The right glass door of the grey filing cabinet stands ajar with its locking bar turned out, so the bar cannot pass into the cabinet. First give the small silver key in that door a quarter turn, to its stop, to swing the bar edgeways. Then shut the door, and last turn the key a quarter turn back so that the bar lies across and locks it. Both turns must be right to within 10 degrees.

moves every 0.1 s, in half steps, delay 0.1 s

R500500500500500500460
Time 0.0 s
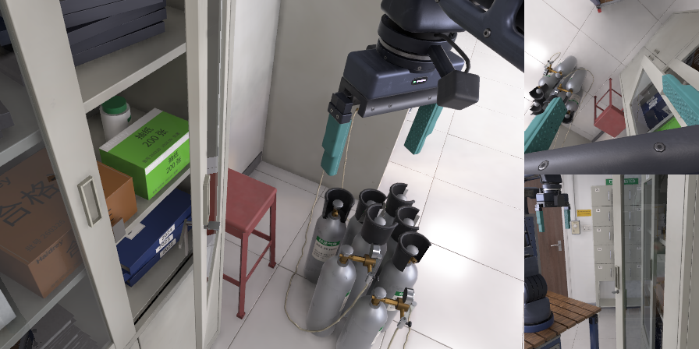C542 R538579342500600500409500459110e565531221

R497508503499500504460
R493520507496502510460
R488540516495504520500
R483560525491506530500
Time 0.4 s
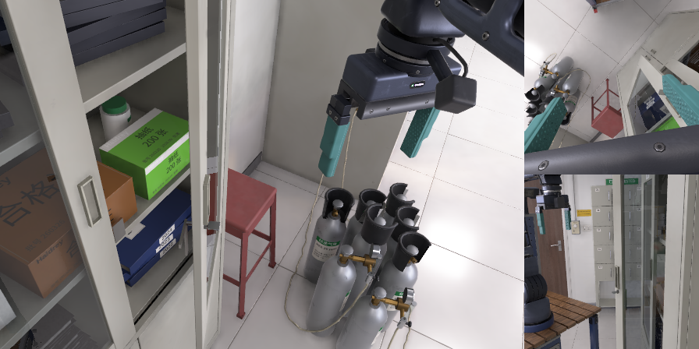C542 R537580343498600499409497459110e565531221

R479574529490506537500
R474580531489506542500
R473576530489506542500
R472574531489506542460
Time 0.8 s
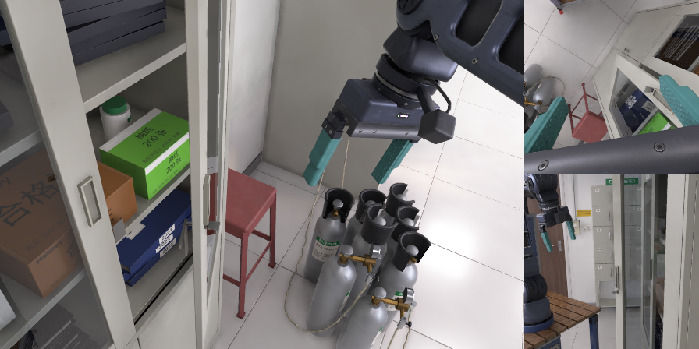C542 R533594348473596493411473464093e564530227

R472572531489506542460
R473570530489506542460
R473568530489506542460
R472566528489508542470
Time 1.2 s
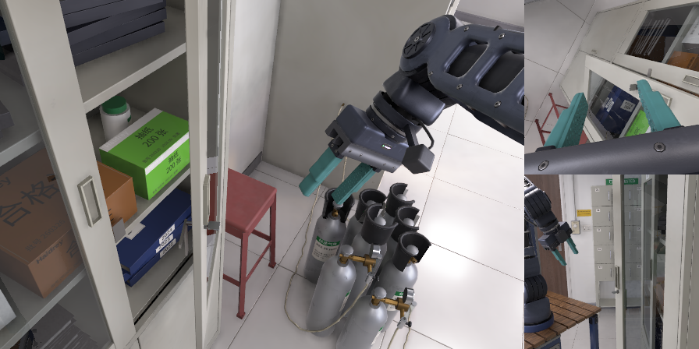C542 R529606353452587488418451469058e562528238

R470564527489508542500
R470560527489508542500
R470560527489506542500
R470556527489506542500
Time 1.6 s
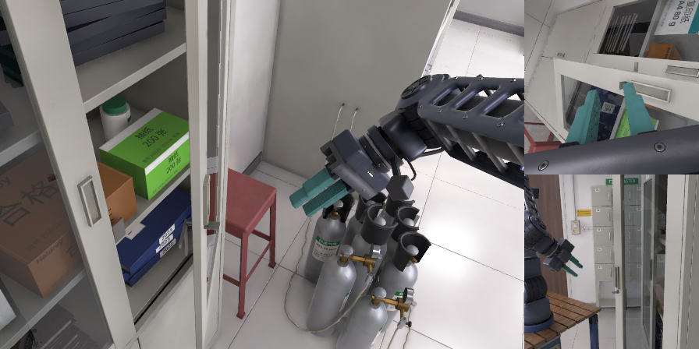C542 R523619359429568485435427478028e558527252

R469554525489506542500
R467552524488506543500
R466550523488506543500
R464548521488506543500
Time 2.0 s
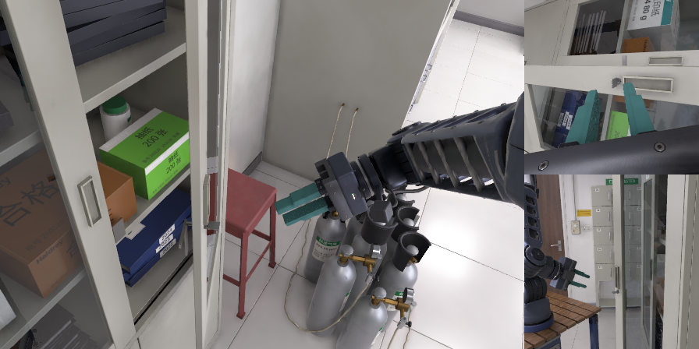C542 R517629363413546483456411486028e552528270

R464544521489508542500
R463544520489508542500
R463540517490506540500
R463536517490506537500
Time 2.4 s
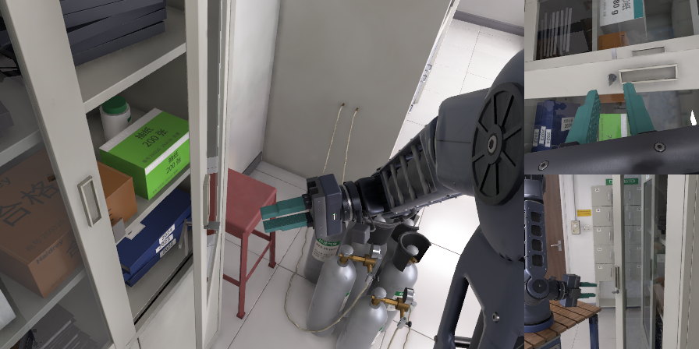C542 R510637367403520485481402494028e547533290

R467528513491506530500
R471522511493504523500
R480514507496502513500
hold
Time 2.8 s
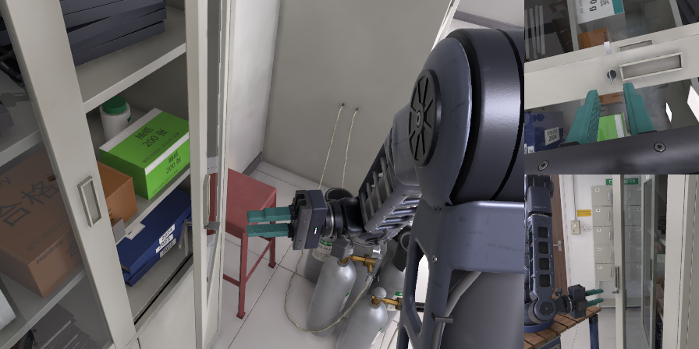C542 R504642369401501487499400500028e543539306

hold
R499500499
hold
hold
R486500498
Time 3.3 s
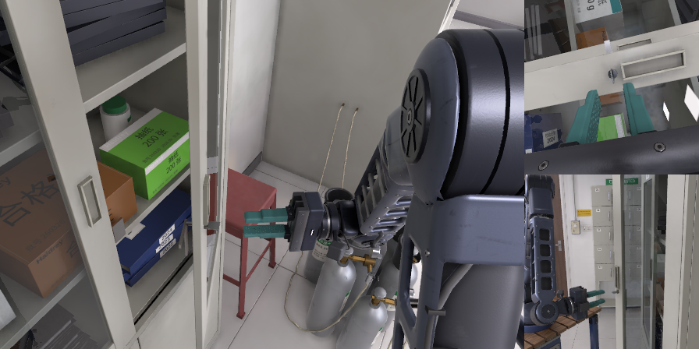C542 R503643369401500488500400500028e542540308

R466498496
R444498493
R437498492
R443500491
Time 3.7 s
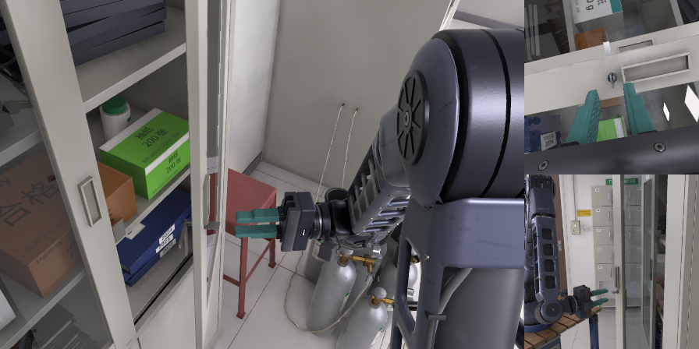C542 R500643369401500487500400500028e541540307

R457500493
R476498497
R490498499
hold
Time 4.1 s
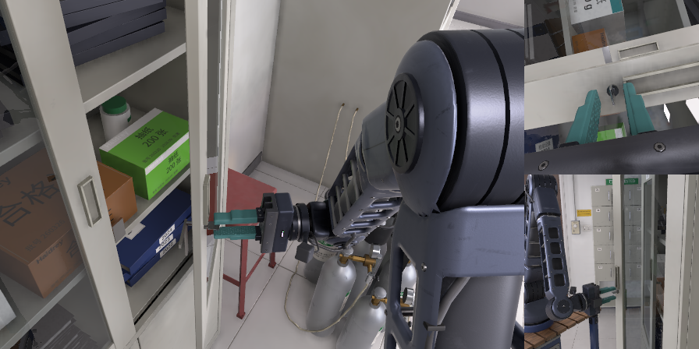C542 R490643368401500487500400500028e539539305

R497500500500500500473
hold
R500500500
hold
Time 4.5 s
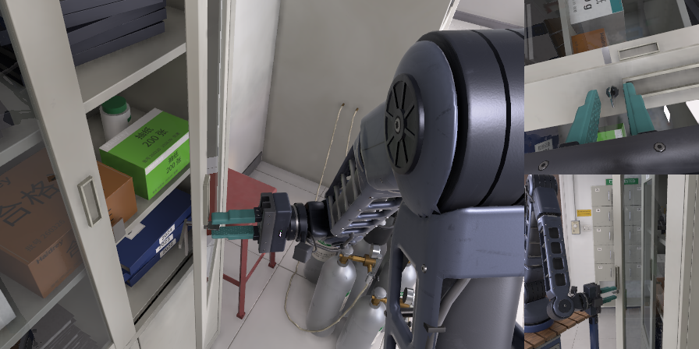C542 R489643368401500488500400500028e539539305

hold
hold
R500500500527500500500
R500502500557500497500
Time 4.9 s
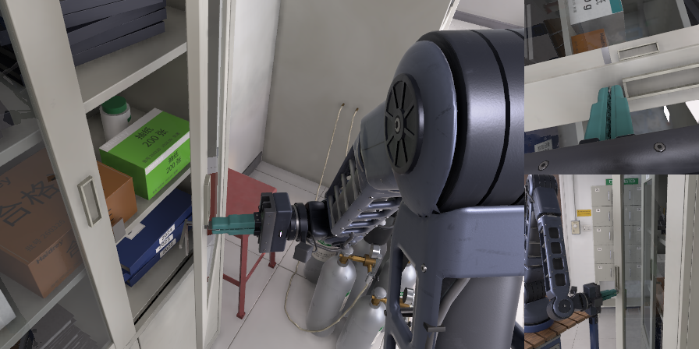C542 R489643368401500487500400500002e539539305

R500502500593500496500
R500502500613500495500
R500502500626500493500
R499502501628500493500
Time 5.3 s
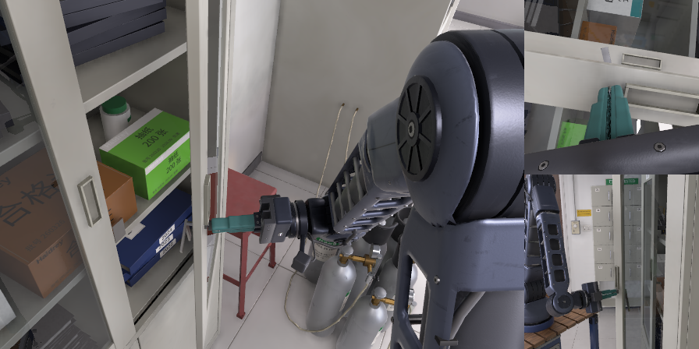C542 R489643368401508489498411454002e540537301

R500502500628500493500
R501502501626500493500e505484456
R501500501602500495500
R500500500572500495500
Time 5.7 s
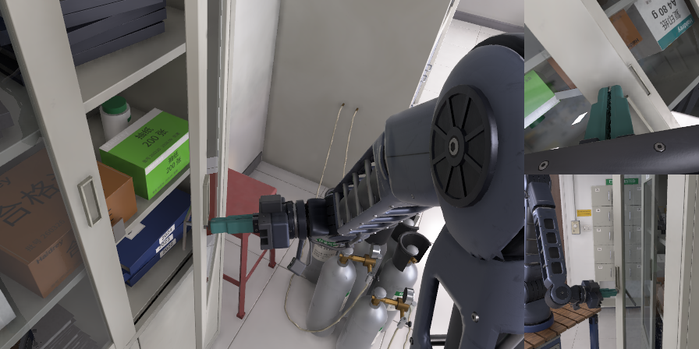C542 R489643368401516498496461408002e542534292

R500500500538500497500
R500500500517500499500
hold
hold
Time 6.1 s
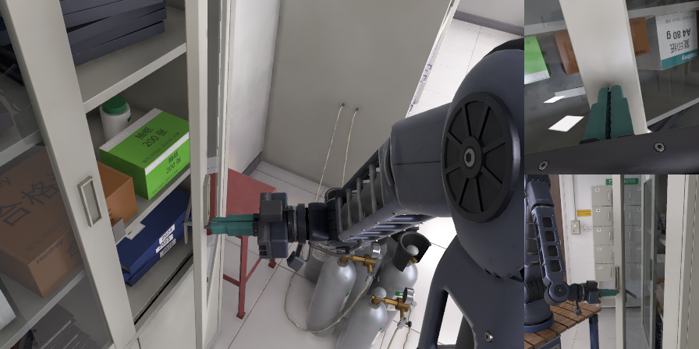C542 R489643368402517505495501400002e542533289

hold
R483500501503506500500
R463500502503512500500
R432500506503522500500
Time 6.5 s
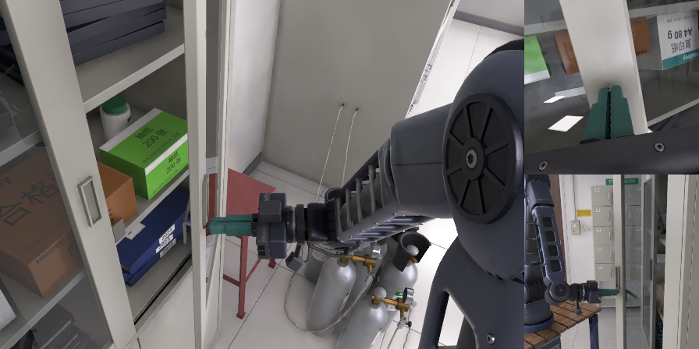C542 R489643368402517506495501400002e542533289

R414500511503528500500
R402500516504532498500
R402500521503532497500
R406500525503530497500
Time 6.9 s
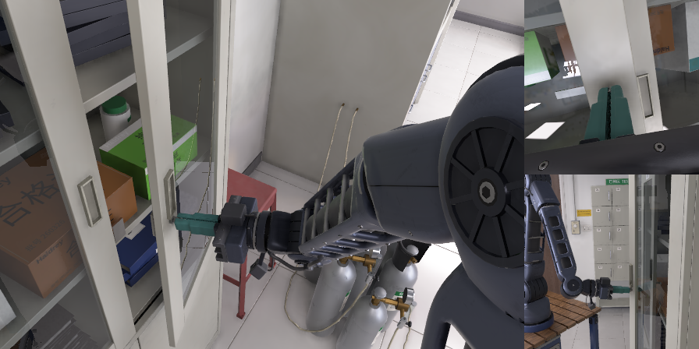C542 R472643370404517524475501403002e540532284

R412500528501528499500
R423500528501526499500
R436500526501522499500
R456500519501514499500
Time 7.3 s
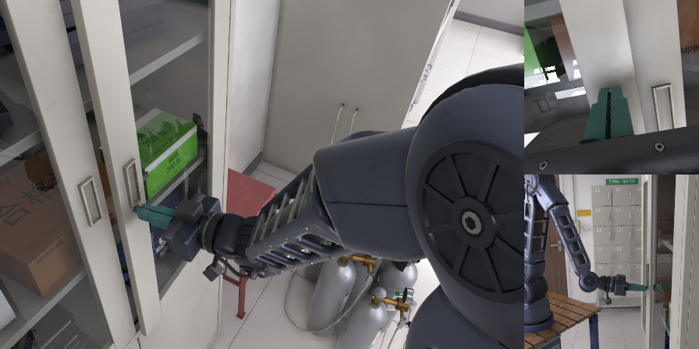C542 R458643374410517540460501408002e536532281

R469500513501508499500
R485500508
hold
hold
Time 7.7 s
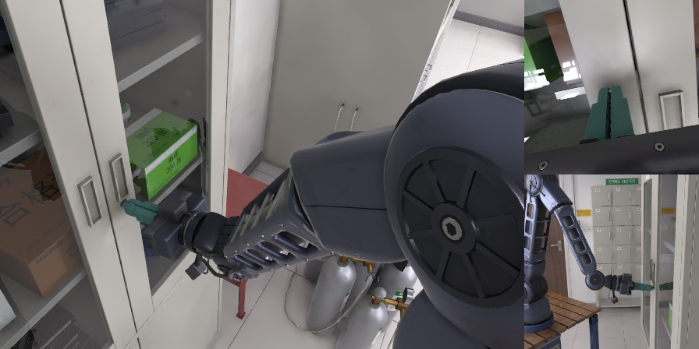C542 R452643377413517546453501412002e533532282

R493500502478500509500
R493500502452500523500
R493500502423500540500
R493500502403500550500
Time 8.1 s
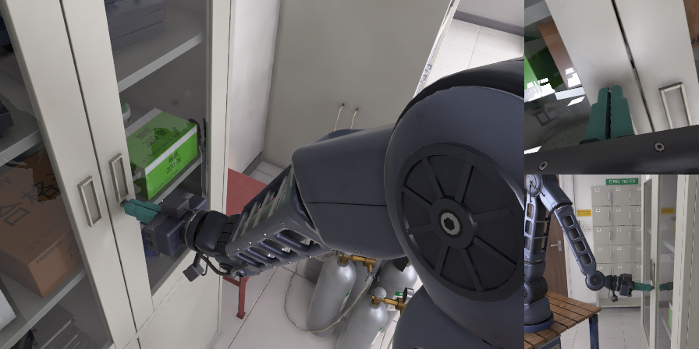C542 R452643377411517543454482413002e533532282

R493500502392500556500
R493500502385500560500
R493500502384500562500
R493500502384500562500
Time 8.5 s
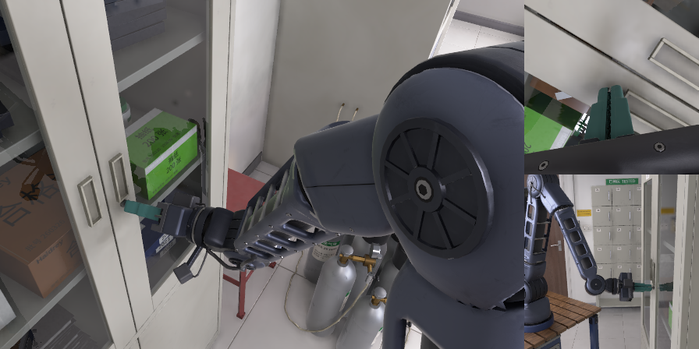C542 R452643376407511534471421446002e533534288

R496500502403500553500
R497500500428500540500
R499500501459500522500
R499500501479500511500
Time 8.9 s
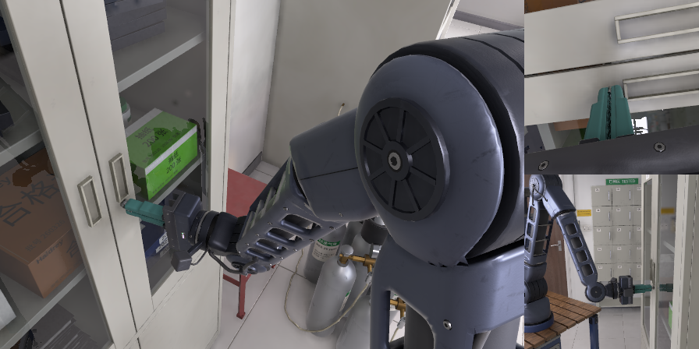C542 R452643376405500531499400497002e532536296

hold
hold
R499500501496500502525
hold
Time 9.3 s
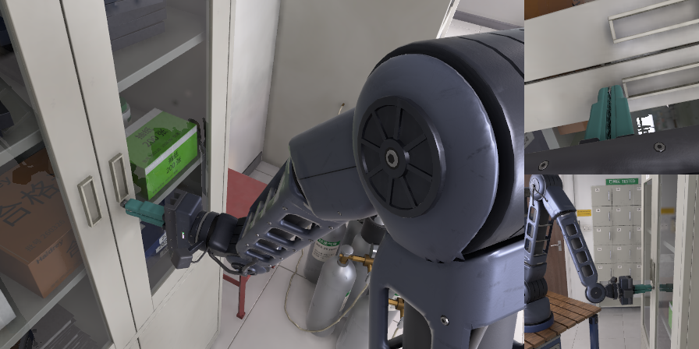C542 R452643376405500531500400500002e532537297

hold
hold
hold
hold
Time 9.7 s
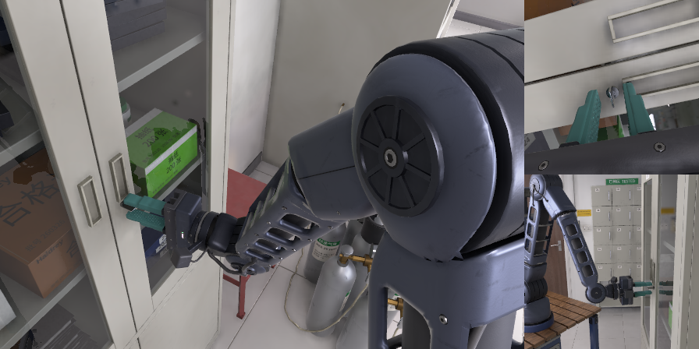C542 R451643377405500531501400502027e532537297

R501500499
R517500494
R540500485
R575500477
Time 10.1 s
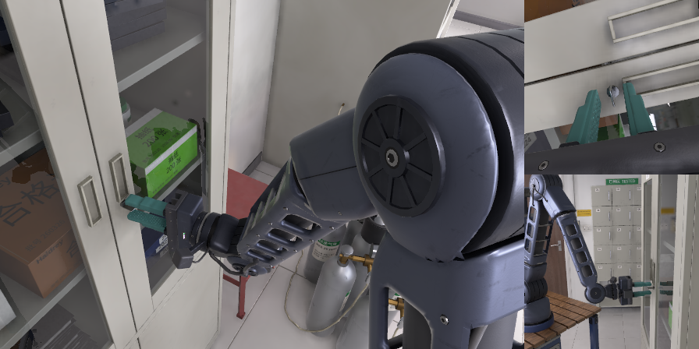C542 R453643376405500531501400502027e533537297

R600500467
R605498466
R591500469
R556500480
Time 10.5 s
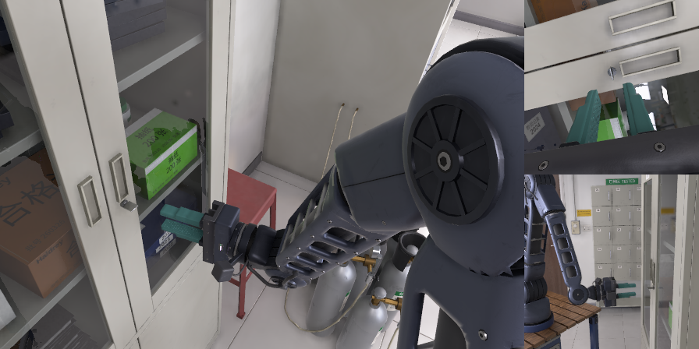C542 R468643371405500531501400502027e538534292

R527500492
hold
R500500500
hold
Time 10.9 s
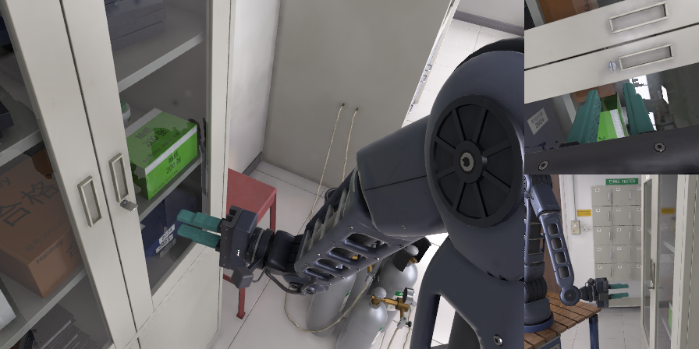C542 R475643369405500531501400502027e541534291

hold
hold
hold
hold
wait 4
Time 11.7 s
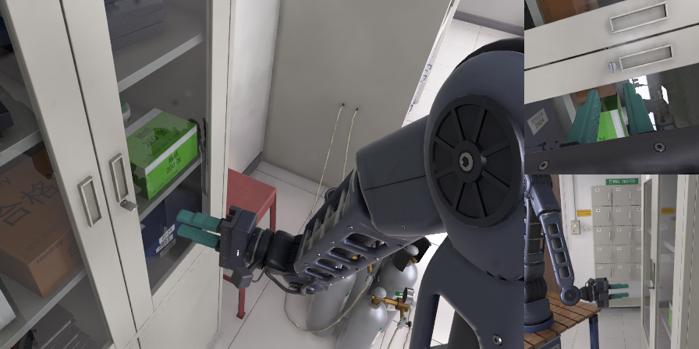C542 R475643369405500531501400502027e541534291

hold
hold
hold
hold
hold
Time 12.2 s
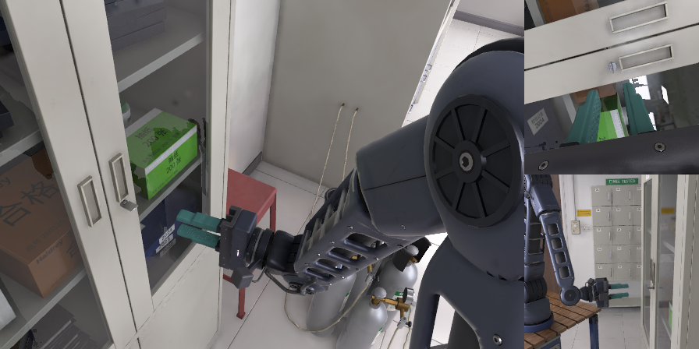C542 R475643369405500531501400502027e541534291

done
